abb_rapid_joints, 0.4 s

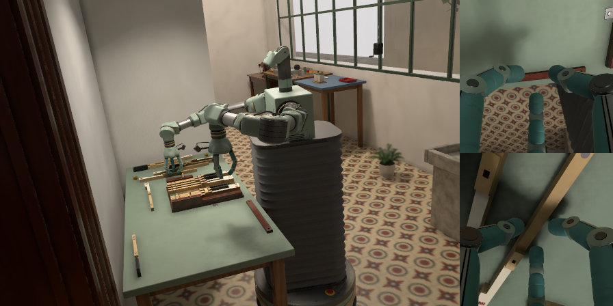R joints 79 30 -88 52 -126 98 73, 635 -294 31, 0 0 -100, -17 99 0, 32, tips 0 -24 146, 20 12 146, -21 12 147. L joints 114 69 -102 126 -115 115 -40, 370 332 220, 0 0 -100, 52 -85 0, 31, tips 0 24 147, 20 -12 147, -21 -12 147. Torso joints 349. Base. Camera 395 1760 771, -4 -95 -31, -99 8 -12
T_ROB_R: MoveAbsJ [79.2,29.9,-87.6,52.3,-125.7,98.3,72.9], vmax, fine, tool0;
T_ROB_R: g_MoveTo 31.7;
T_ROB_R: Set_thumb [0.0,-23.8,146.3];
T_ROB_R: Set_index [19.9,11.8,146.1];
T_ROB_R: Set_middle [-21.3,12.4,146.7];
T_ROB_L: MoveAbsJ [114.1,68.8,-101.6,125.9,-114.9,114.9,-40.1], vmax, fine, tool0;
T_ROB_L: g_MoveTo 31.5;
T_ROB_L: Set_thumb [0.0,23.6,146.7];
T_ROB_L: Set_index [20.2,-12.0,146.8];
T_ROB_L: Set_middle [-20.8,-12.1,146.6];
Set_torso [349.0];
Set_base [0.0,0.0,0.0];

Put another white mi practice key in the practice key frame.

T_ROB_R: MoveAbsJ [77.3,29.2,-86.4,51.0,-126.5,96.9,72.9], vmax, fine, tool0;
T_ROB_R: g_MoveTo 32.1;
T_ROB_R: Set_thumb [0.0,-23.9,146.3];
T_ROB_R: Set_index [19.4,11.9,146.5];
T_ROB_R: Set_middle [-21.1,12.1,146.6];
T_ROB_L: MoveAbsJ [114.0,68.8,-101.6,125.9,-115.0,114.8,-40.0], vmax, fine, tool0;
T_ROB_L: Set_thumb [0.0,23.7,146.7];
T_ROB_L: Set_index [20.3,-12.1,147.1];
T_ROB_L: Set_middle [-20.4,-11.9,147.0];
